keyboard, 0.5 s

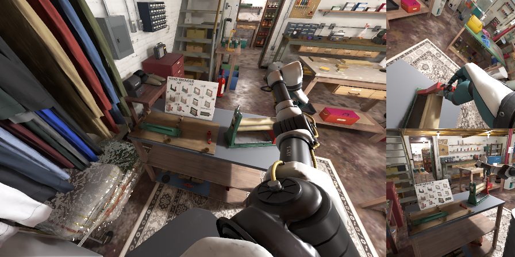R 531 420 574, -5 100 4, 98 5 -18, 8, tips 16 31 124, 15 63 125, 7 44 67, -10 42 59, -21 41 54. Base. Head -35 43. Camera 674, 1 71 70, 100 -2 0

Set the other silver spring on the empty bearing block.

> f12 s1 x8
